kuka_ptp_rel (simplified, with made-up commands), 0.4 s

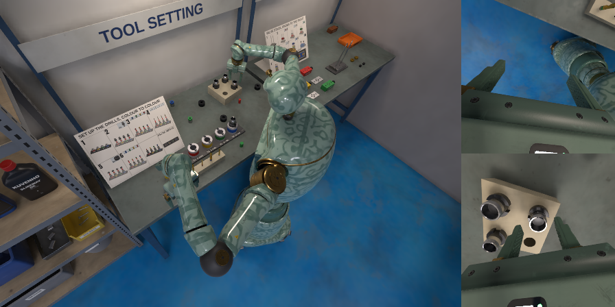R joints 95 82 -88 95 -125 107 -117, 428 -513 122, 1 0 -100, -100 -9 -1, 56. L joints 123 79 -94 126 154 -131 71, 353 354 242, 0 0 -100, -42 -91 0, 110. Torso joints 320. Base. Camera 120 653 1069, 13 -54 -83, -94 -33 7

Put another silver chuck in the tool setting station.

R: PTP_REL {A1 -3.78, A2 -0.81, A3 -0.91, A4 -1.00, A5 2.27, A6 -5.65, A7 2.49}
L: PTP_REL {A1 0.01, A2 0.09, A3 0.01, A4 0.04, A5 0.01, A6 -0.02, A7 -0.03}
